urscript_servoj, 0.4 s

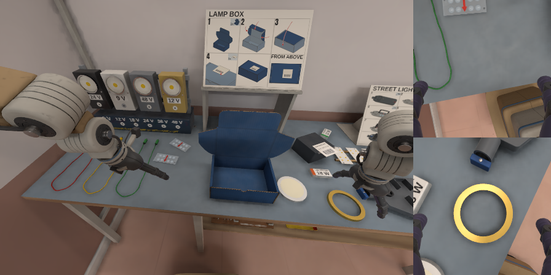R joints 116 54 -136 111 -75 -16 -56, 368 -500 890, 14 -39 -91, -94 -33 0, 126, tips 0 -74 146, 0 74 147. L joints 123 30 -120 126 -60 -5 -102, 400 200 963, 33 -8 -94, -24 -97 0, 126, tips 0 75 146, 0 -74 147. Torso joints 492. Base. Head 0 41. Camera 106 -1 1369, 75 0 -66, 0 -100 0
servoj([2.0327, 0.9456, -2.3746, 1.9329, -1.3097, -0.2749, -0.9755]) # right
rq_move(0) # right
set_thumb([0.000, -0.074, 0.146]) # right
set_index([0.000, 0.074, 0.147]) # right
servoj([2.1381, 0.5301, -2.0878, 2.1967, -1.0480, -0.0950, -1.7818]) # left
rq_move(0) # left
set_thumb([0.000, 0.075, 0.146]) # left
set_index([0.000, -0.074, 0.147]) # left
set_torso([0.492])
set_base([0.000, 0.000, 0.0000])
set_head([0.0015, 0.7197])

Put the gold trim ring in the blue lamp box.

servoj([1.9645, 0.9384, -2.3802, 1.9036, -1.2580, -0.3164, -0.9835]) # right
set_thumb([0.000, -0.073, 0.146]) # right
set_index([0.000, 0.073, 0.147]) # right
